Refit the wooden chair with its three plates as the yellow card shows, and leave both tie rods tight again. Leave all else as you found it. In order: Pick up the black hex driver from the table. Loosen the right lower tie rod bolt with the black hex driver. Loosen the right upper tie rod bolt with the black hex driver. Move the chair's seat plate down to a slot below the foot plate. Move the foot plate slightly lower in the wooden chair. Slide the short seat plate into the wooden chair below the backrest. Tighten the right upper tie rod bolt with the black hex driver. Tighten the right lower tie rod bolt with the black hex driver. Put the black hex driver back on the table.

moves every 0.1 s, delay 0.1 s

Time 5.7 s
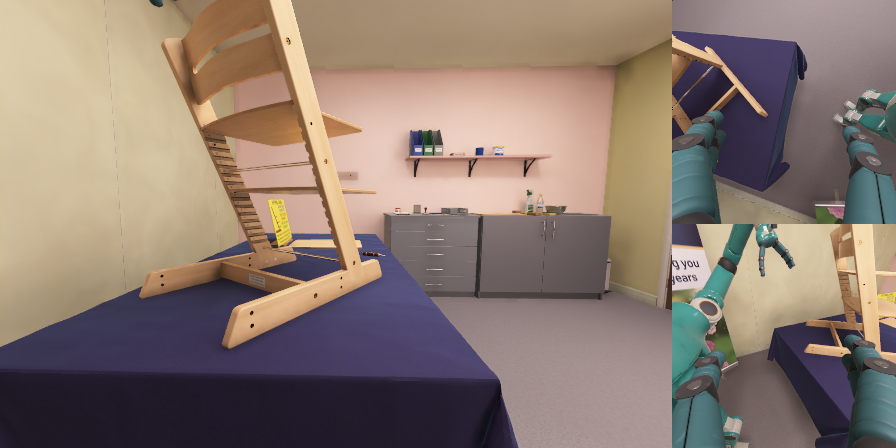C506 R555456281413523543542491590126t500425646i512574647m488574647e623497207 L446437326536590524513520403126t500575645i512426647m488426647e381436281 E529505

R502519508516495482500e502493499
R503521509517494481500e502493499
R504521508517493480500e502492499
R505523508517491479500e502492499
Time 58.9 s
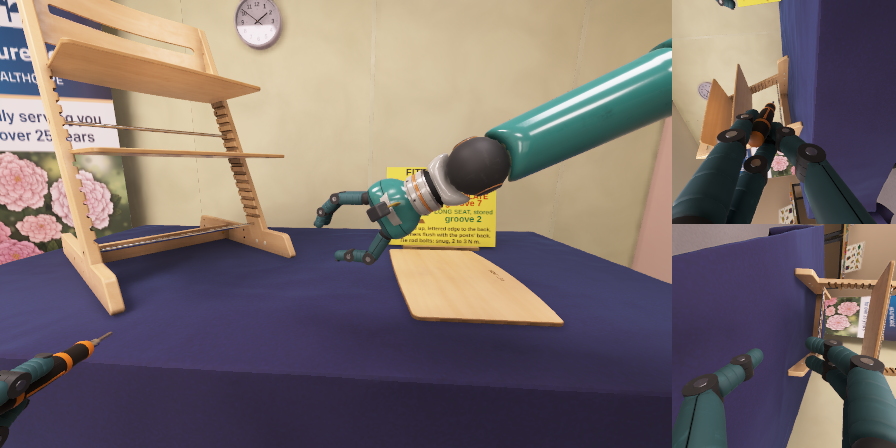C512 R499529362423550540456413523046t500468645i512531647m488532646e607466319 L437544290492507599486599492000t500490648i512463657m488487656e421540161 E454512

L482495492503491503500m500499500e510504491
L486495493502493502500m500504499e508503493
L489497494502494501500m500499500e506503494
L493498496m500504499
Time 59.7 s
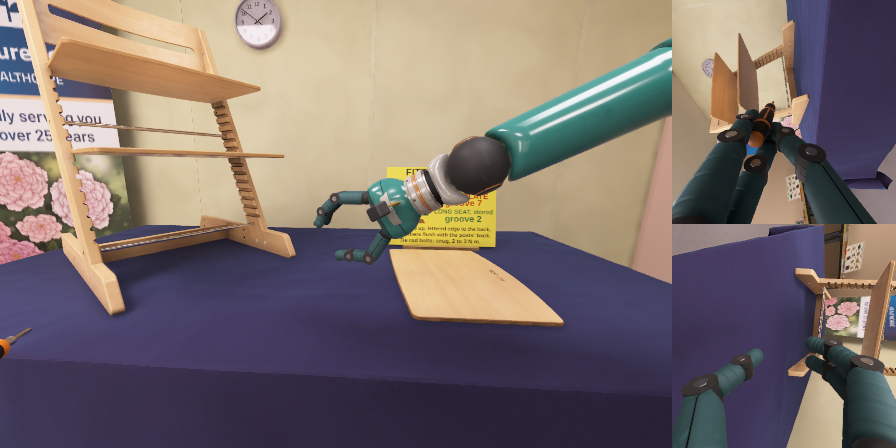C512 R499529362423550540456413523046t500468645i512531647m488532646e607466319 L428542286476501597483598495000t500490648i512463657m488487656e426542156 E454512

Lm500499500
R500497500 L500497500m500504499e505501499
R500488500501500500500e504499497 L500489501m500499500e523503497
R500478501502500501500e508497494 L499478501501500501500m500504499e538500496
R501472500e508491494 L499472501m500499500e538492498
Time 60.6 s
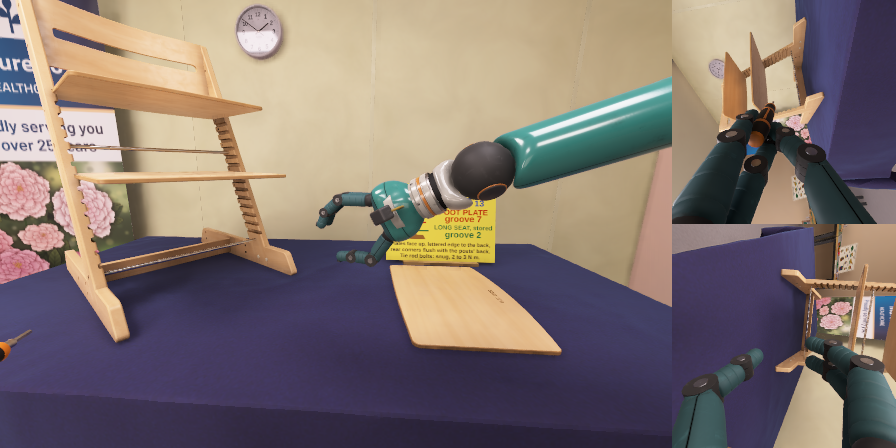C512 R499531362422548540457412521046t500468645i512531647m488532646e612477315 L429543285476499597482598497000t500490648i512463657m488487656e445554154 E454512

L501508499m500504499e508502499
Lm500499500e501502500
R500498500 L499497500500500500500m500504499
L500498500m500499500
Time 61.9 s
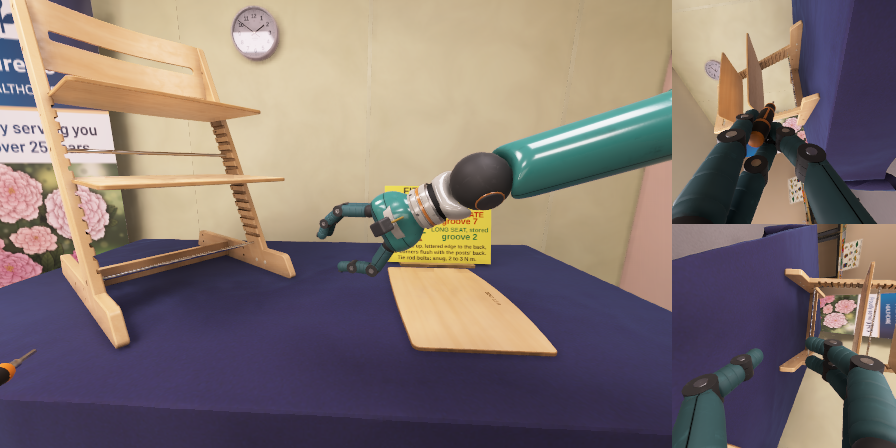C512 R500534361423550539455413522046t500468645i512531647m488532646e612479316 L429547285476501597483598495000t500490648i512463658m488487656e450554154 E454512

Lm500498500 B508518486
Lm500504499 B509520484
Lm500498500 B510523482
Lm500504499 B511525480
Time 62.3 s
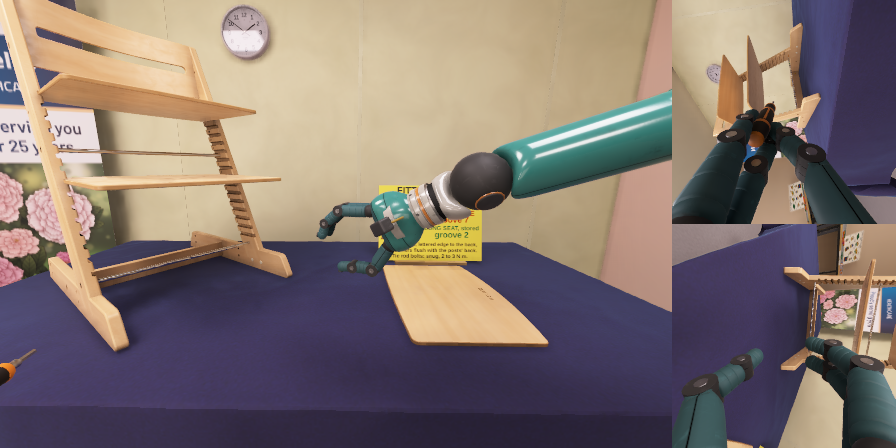C512 R500534361423550539455413522046t500468645i512531647m488532646e612479316 L429547285476501597483598495000t500490648i512463658m488487656e451554154 E454512

Lm500498500 B512527479
Lm500504499 B514529478
Lm500498500 B515531476
Lm500504499 B515532475
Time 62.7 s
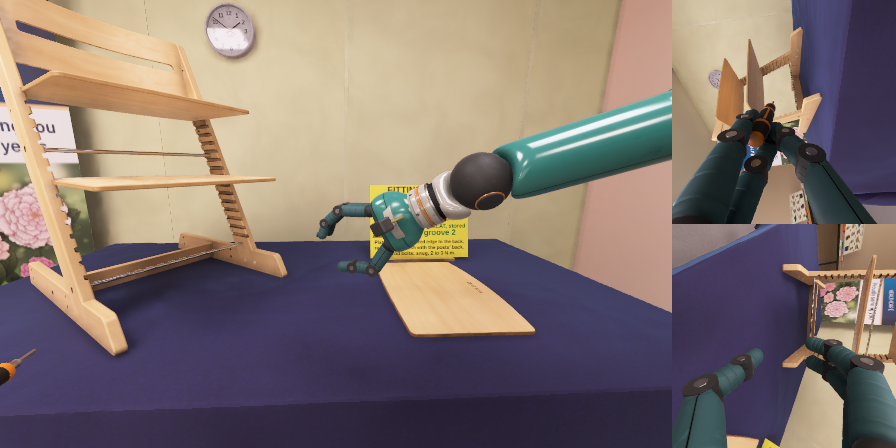C512 R500534361423550539455413522046t500468645i512531647m488532646e612480317 L429547285476501597483598495000t500490648i512463658m488488656e451554154 E454512

Lm500498500 B515533474
Lm500504499 B516535473
Lm500498500 B517536472
Lm500504499 B517537471
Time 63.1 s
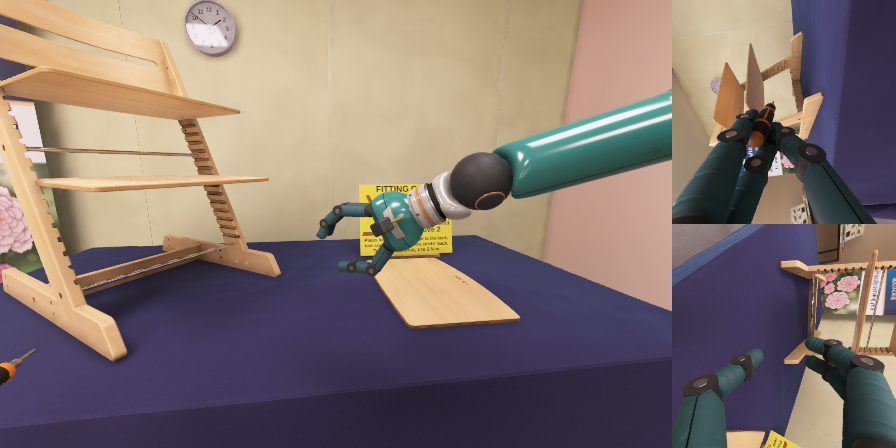C512 R500534361423550539456413522046t500468645i512531647m488532646e612479317 L429547285476501597483598495000t500490648i512463658m488488656e452554154 E454512

Lm500498500 B517537470
Lm500504499 B518538470
Lm500498500 B518539470
Lt500465470m500504499 B518539470
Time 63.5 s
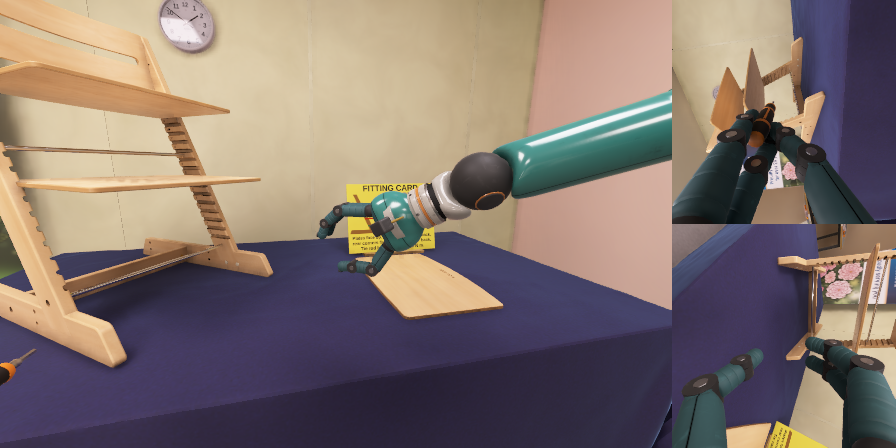C512 R500534361423550539456413522046t500468645i512531647m488532646e612479317 L429547285476501597483598495000t500490648i512463658m488488656e452554154 E454512

Lm500498500 B518539469
Lm500504499 B518539469
Lm500498500 B518539470
Lm500504499 B518538471
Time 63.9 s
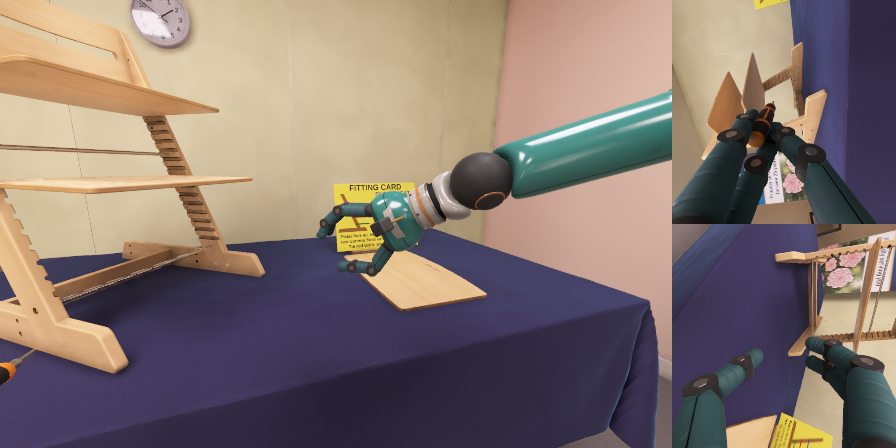C512 R500534361423550539455413522046t500468645i512531647m488532646e612479317 L429547285476501597483598495000t500490648i512463658m488488656e452554154 E454512

Lm500498500 B518537471
Lm500504499 B517537471
Lm500498500 B517536472
Lm500504499 B516534473
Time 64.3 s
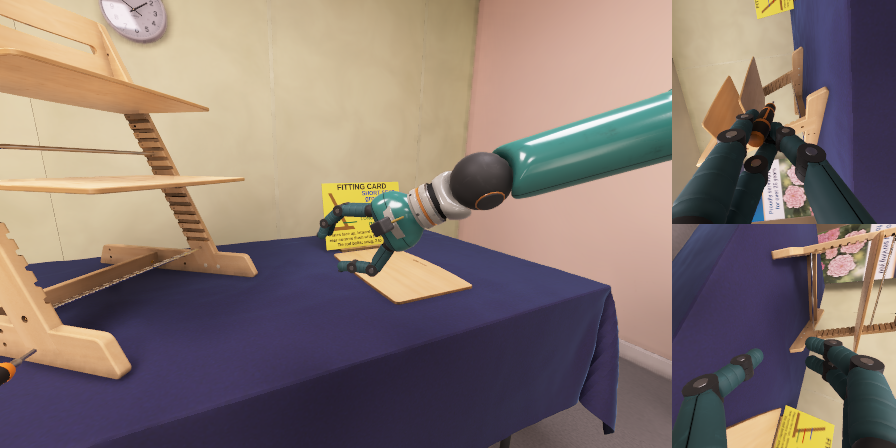C512 R500534361423550539455413522046t500468645i512531647m488532646e612479317 L429547285476501597483598495000t500490648i512463658m488488656e452554154 E454512

Lm500498500 B515533474
Lm500504499 B514532475
Lm500498500 B514530477
Lm500504499 B513528478
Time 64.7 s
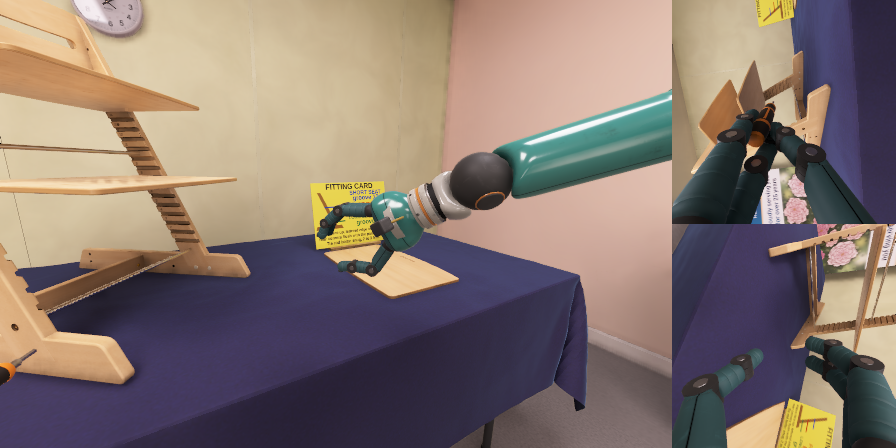C512 R500534361423550539455413522046t500468645i512531647m488532646e612479317 L429547285476501597483598495000t500490648i512463658m488488656e451554154 E454512

Lm500498500 B512526480
Lm500504499 B511524481
Lt500466470m500498500 B510522483
Lm500504499 B509520485
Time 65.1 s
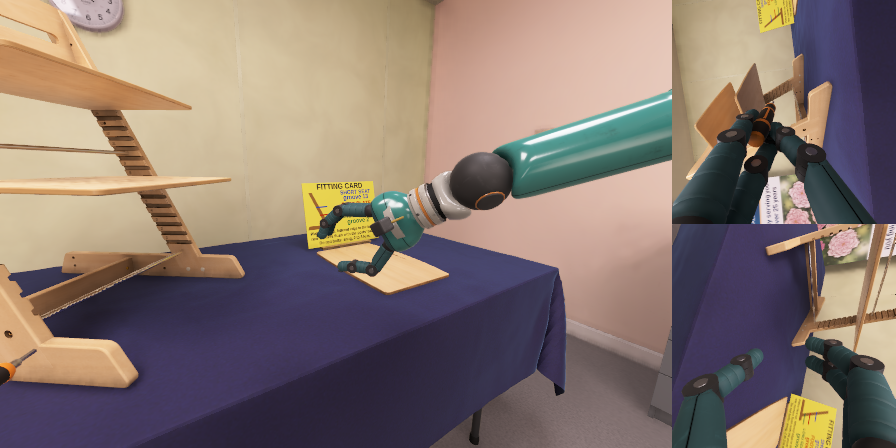C512 R500534361423550539455413522046t500468645i512531647m488532646e612479316 L429547285476501597483598495000t500490648i512463658m488488656e451554154 E454512

Lm500498500 B508517487
Lm500504499 B507514488
Lm500498500 B505512490
Lm500504499 B504510493
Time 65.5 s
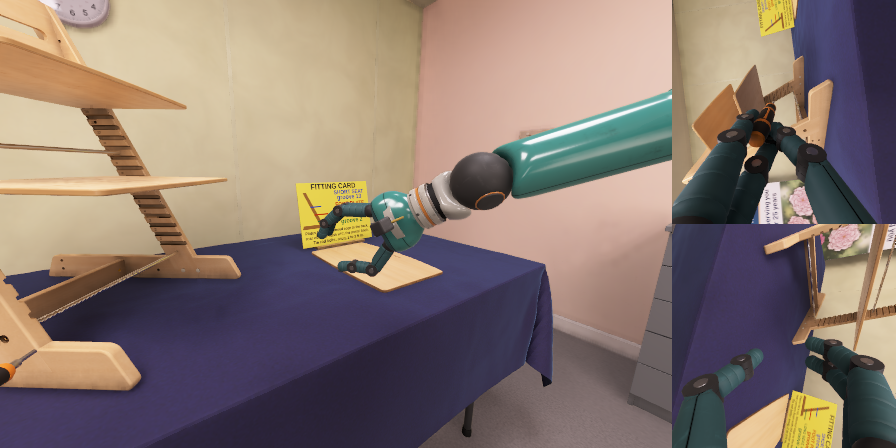C512 R500534361423550539455413522046t500468645i512531647m488532646e612479316 L429547285476501597483598495000t500491648i512463658m488488656e450554154 E454512

Lm500498500 B503507495
Lm500504499 B502504497
Lt500466471m500498500
Lm500504499 B502503498
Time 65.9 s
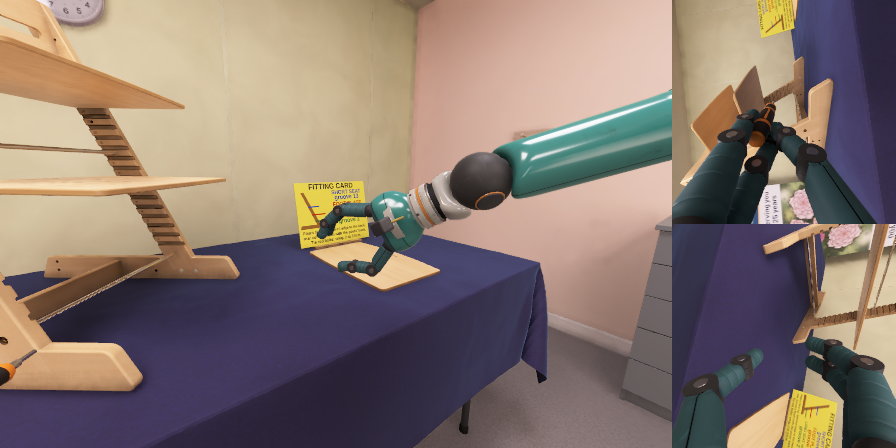C512 R500534361423550539455413522046t500468645i512531647m488532646e612479315 L429547285476501597483598495000t500491648i512463658m488488656e449554154 E454512

Lm500498500 B505507495
Lm500504499 B509511492
Lm500498500 B512516489
Lm500504499 B516520487
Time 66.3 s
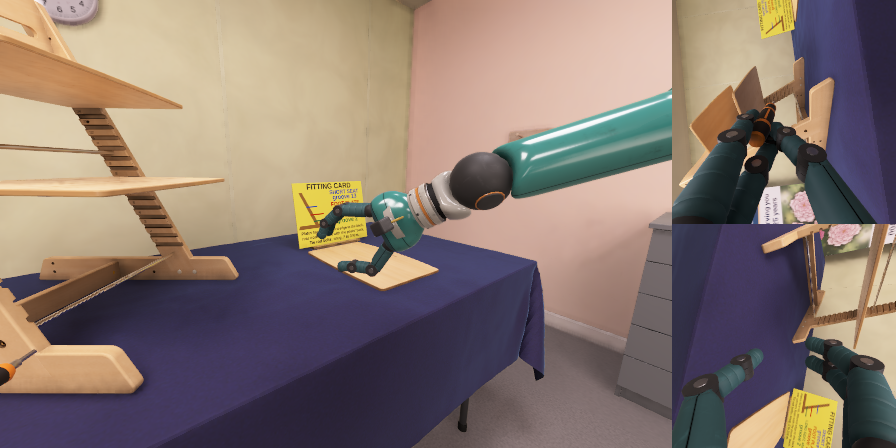C512 R500534361423550539456413522046t500468645i512531647m488532646e612479316 L429547285476501597483598495000t500491648i512464658m488488656e450554154 E454512

Lm500498500 B519524484
Lm500504499 B522527481
Lm500498500 B524530479
Lt500463474m500504499 B526532478
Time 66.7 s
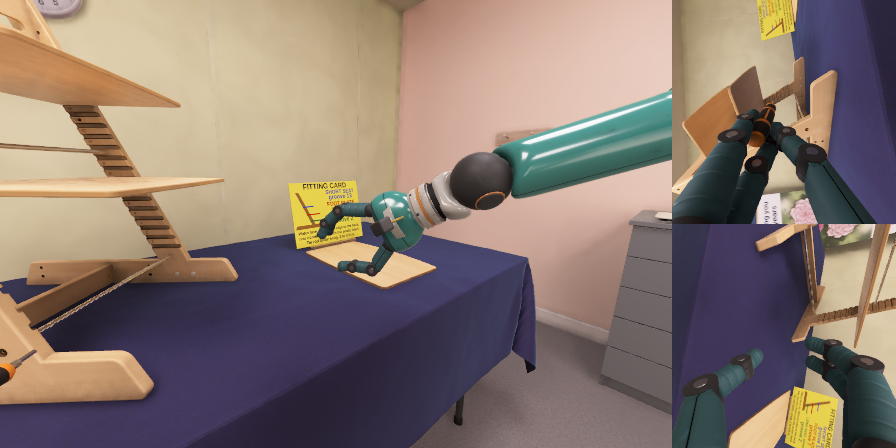C512 R500534361423550539456413522046t500468645i512531647m488532646e612479316 L429547285476501597483598495000t500491648i512464658m488488656e452554154 E454512

Lm500498500 B527534477
Lm500504499 B528535476
Lt500466476m500498500 B529536475
Lt500467476m500504499 B530537474
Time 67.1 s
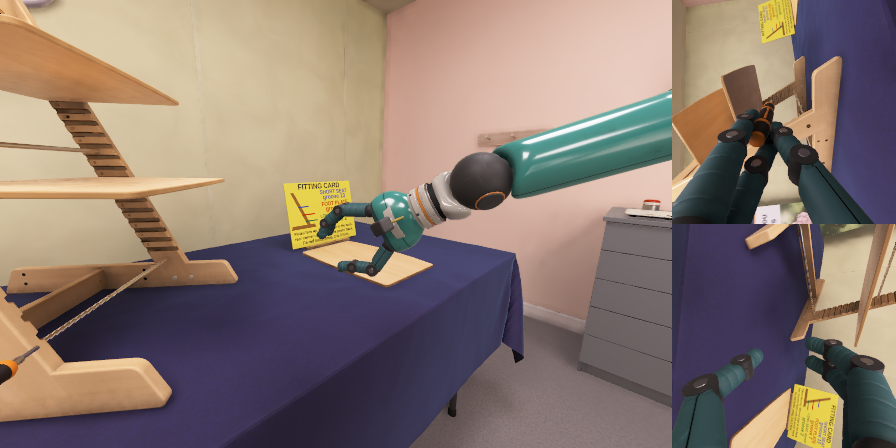C512 R500534361423550539455413522046t500468645i512531647m488532646e613479316 L429547285476501597483598495000t500490649i512463658m488488656e452554154 E454512

Lm500498500 B530536475
Lm500504499 B529535476
Lt500466476m500498500 B527534477
Lm500504499 B525532478
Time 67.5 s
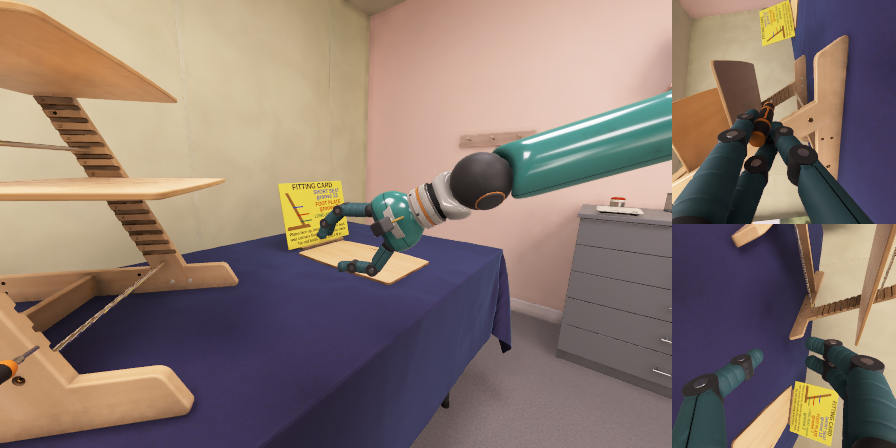C512 R500534361423550539455413522046t500468645i512531647m488532646e613479316 L429547285476501597483598495000t500490649i512463658m488488656e452554154 E454512

Lm500498500 B523529480
Lm500504499 B521525482
Lm500498500 B518522484
Lm500504499 B515519487
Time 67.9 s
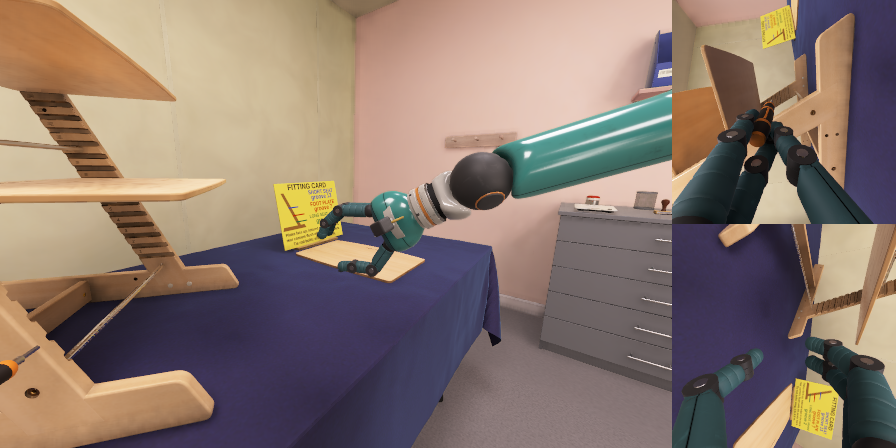C512 R500534361423550539455413522046t500468645i512531647m488532646e613479316 L429547285476501597483598495000t500491649i512463658m488488656e451554154 E454512

Lt500465475m500498500 B511515490
Lm500504499 B508510493
Lt500465474m500498500 B504505497
Lm500504499
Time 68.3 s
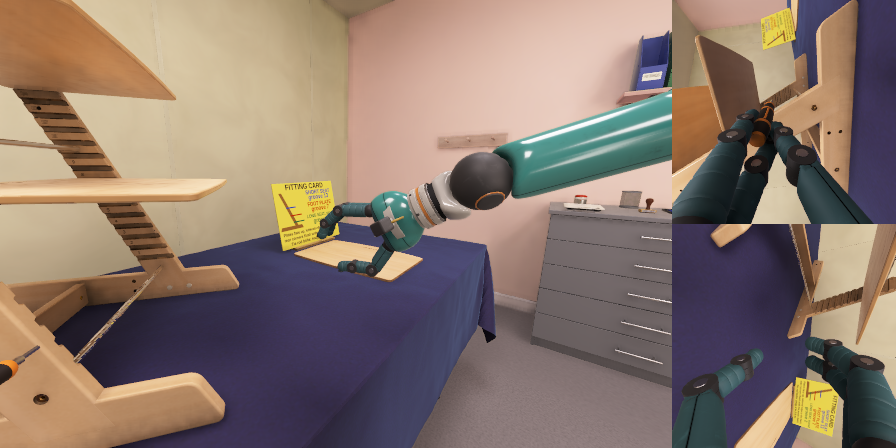C512 R500534361423550539455413522046t500468645i512531647m488532646e612480315 L429547285476501597483598495000t500490649i512463658m488488656e450554154 E454512

Lt500464473m500498500
Lm500504499
Lt500463473m500498500
Lt500463472m500504499
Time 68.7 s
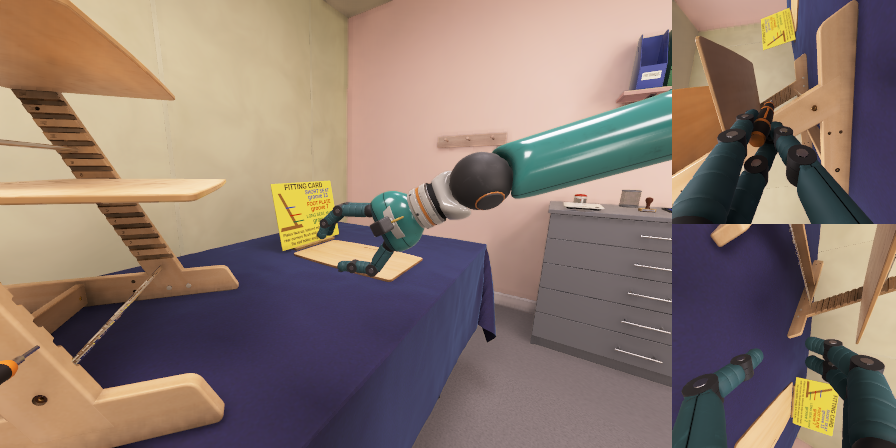C512 R500534361423550539455413522046t500468645i512531647m488532646e611480315 L429547285476501597483598495000t500490649i512463658m488488656e449554154 E454512

Lm500498500
Lt500466469m500504499
Lm500499500
Lt500466469m500504499
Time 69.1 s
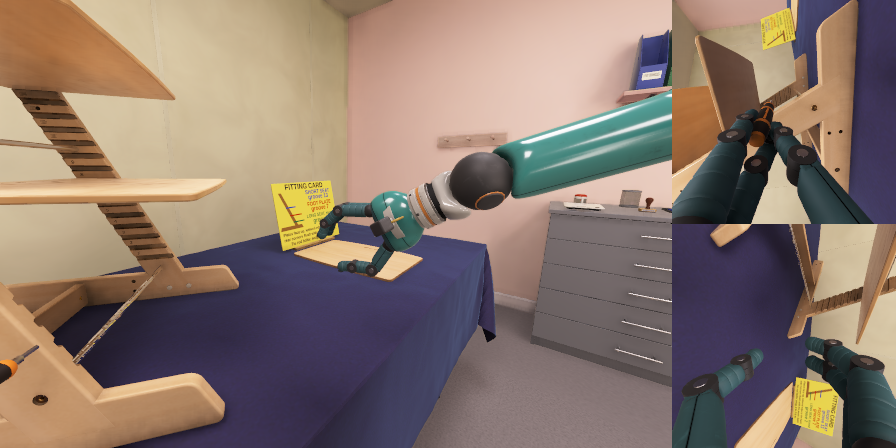C512 R500534361423550539455413522046t500468645i512531647m488532646e611479315 L429547285476501597483598495000t500490649i512463658m488488656e449554154 E454512

Lt500464468m500498500
Lm500504499
Lt500459469m500498500
Lt500465469m500504499 E509499
Lt500464468m500498500 E533497
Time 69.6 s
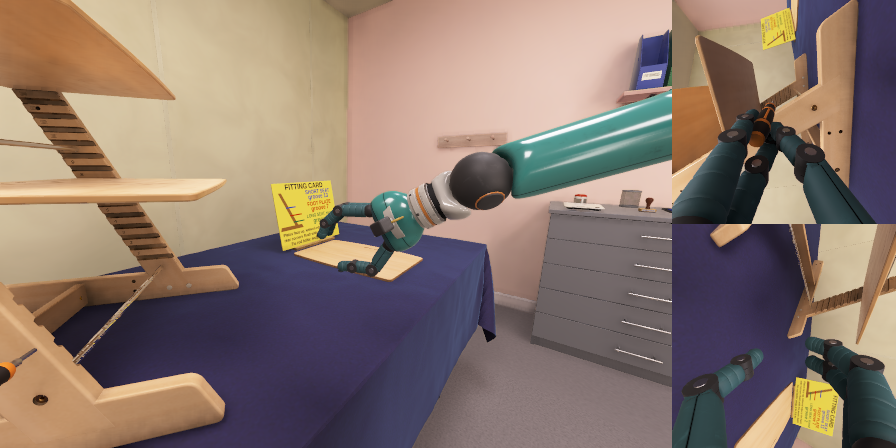C512 R500534361423550539455413522046t500468645i512531647m488532646e611479315 L429547285476501597483598495000t500491648i512463658m488488656e449554154 E454512

Lt500465469m500504499 E567494
Lt500463467m500498500 E600491
Lt500466470m500504499 E623490
Lt500468473m500498500 E631489
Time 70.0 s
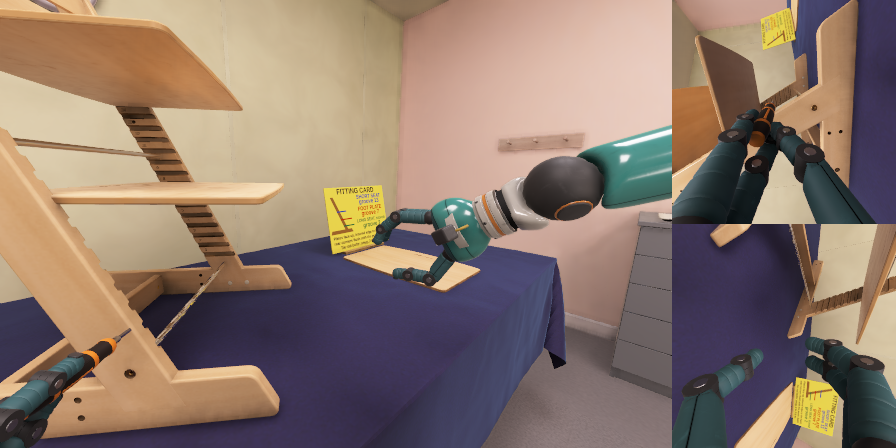C511 R531535358434550556462413532046t500468645i512531647m488532646e629480287 L444547300499501600483598499000t500491648i512463658m488489656e434555168 E468511

Lt500468472m500504499 E624489
Lt500467472m500497501 E601491
Lt500467472m500504499 E567494
Lt500468473m500497501
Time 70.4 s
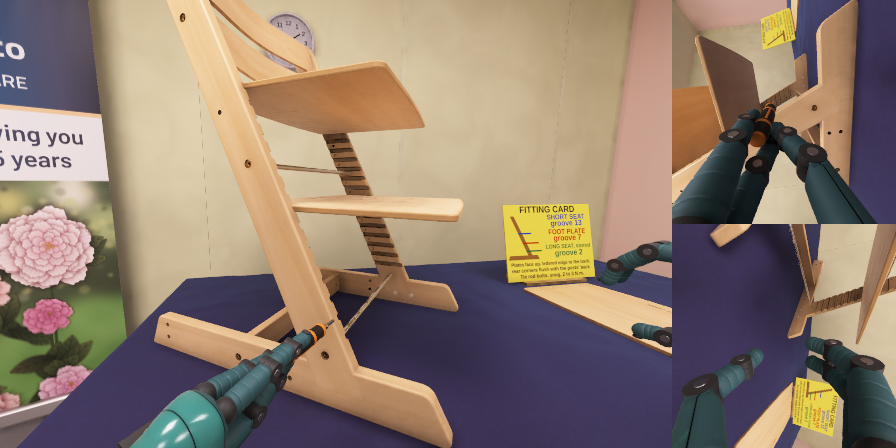C508 R594536324472550582483413547046t500468645i512531647m488532646e642481213 L490548318551501586484598508000t500492648i512464658m488489656e413556210 E498508

Lm500502500
Lm500497501
Lm500501500
Lm500501500
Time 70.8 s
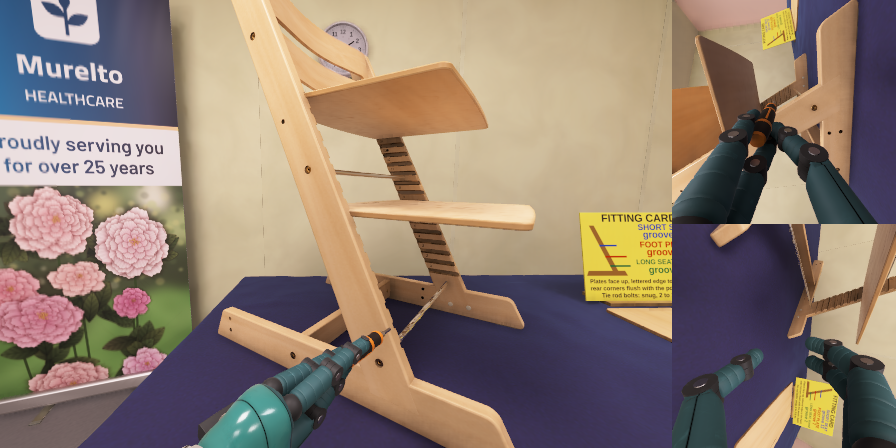C507 R605536312482550585489413549046t500468645i512531647m488532646e639481196 L501548319561501580485598510000t500492648i512464658m488488656e412556220 E505507

Lt500470476
hold
L499504500501500501500
L498509501501499502500t500467474
L495517503503498504500
L492525504505498506500t500468474
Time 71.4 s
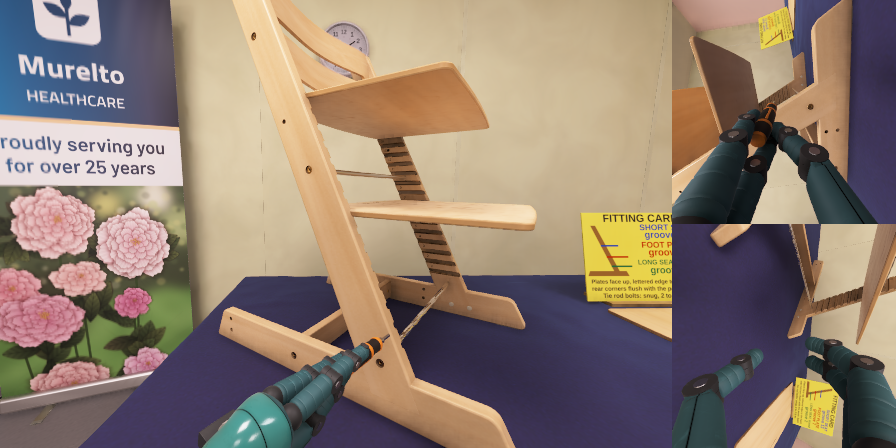C507 R605536311482550585489413549046t500468645i512531647m488532646e639481196 L500551319560501580483598511000t500492648i512465658m488489656e412557219 E505507

L490534505506497508500
L489539507507497509500t500468473
L492537508506497508500
L496530510505497507500t500470476
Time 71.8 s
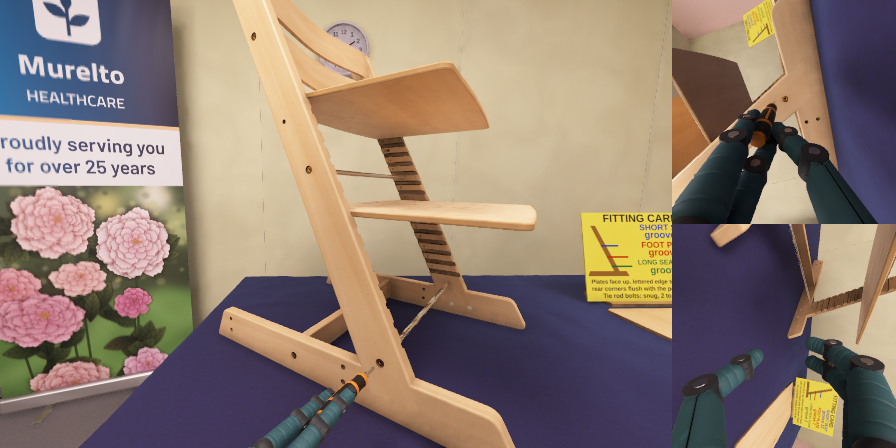C507 R605536312482550585489413549046t500468645i512531647m488532646e639481196 L496566322556500583471594519000t500492648i512465658m488489656e420559212 E505507

L500521511503498505500
L503512511502499503500t500468474
L504505509
L504502507t500470476
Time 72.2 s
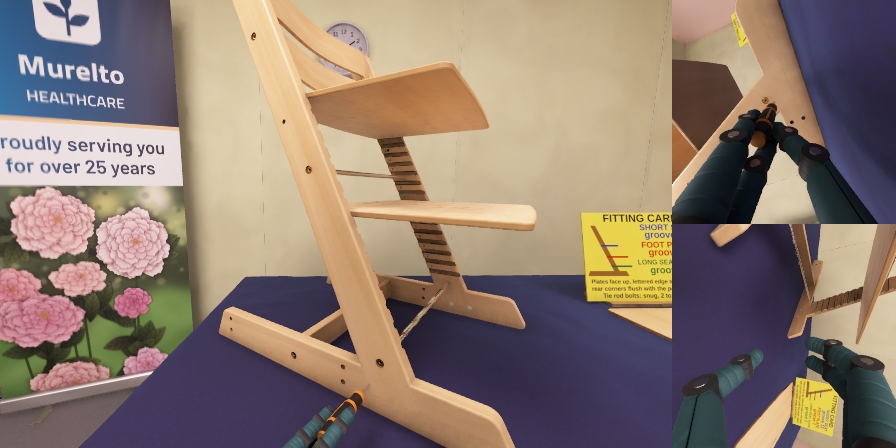C507 R605536312482550585489413549046t500468645i512531647m488532646e639481196 L496574327554500584465591523000t500492648i512465658m488489656e429561212 E505507

L503500504
Lt500468474
hold
Lt500467473
Lt500470476
L501499501t500468474
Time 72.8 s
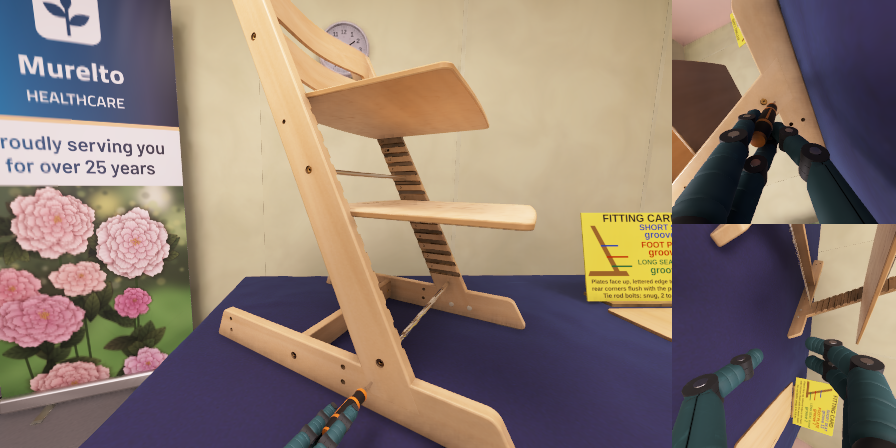C507 R605536312482550585489413549046t500468645i512531647m488532646e639481196 L497574328554500584464591523000t500492648i512465658m488489656e431561213 E505507

L502497501501499499500
L504494502
L505493503502500499500t500470476
L505492505502500499500t500468474
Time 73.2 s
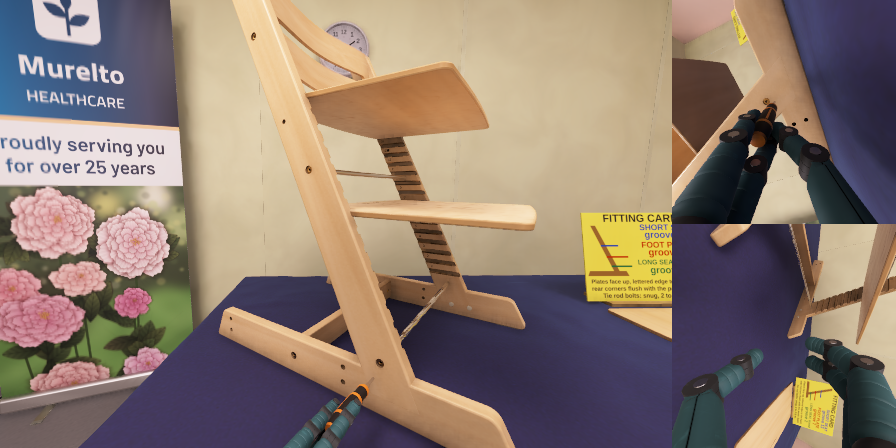C507 R605536312482550585489413549046t500468645i512531647m488532646e639481196 L498573329553498585465591524000t500493648i512465658m488489656e433561213 E505507

L504494505
L503496504501500499500
Lt500470476m500500499
L501499501t500469475m500499499
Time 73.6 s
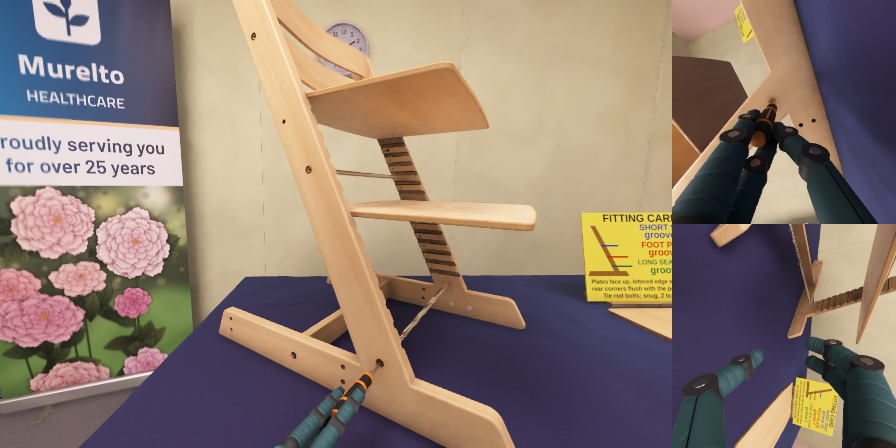C507 R605536311482550585489413549046t500468645i512531647m488532646e639481196 L500571331553496585466591525000t500493648i512465658m488489656e435561215 E505507

Lt500468474m500496500
Lm500492501
Lt500470476m500493501
Lt500468474
L500500501m500494501
L500500502t500471476m500492502
